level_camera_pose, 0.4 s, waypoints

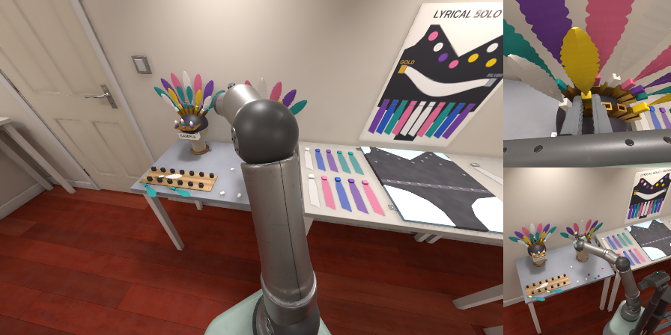R -12 316 738, 35 52 78, 91 -38 -15, 12. Base. Head -27 40. Camera 612, 0 64 77, 100 0 0
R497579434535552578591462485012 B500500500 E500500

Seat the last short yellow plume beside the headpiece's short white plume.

R499584434536554577591462485000
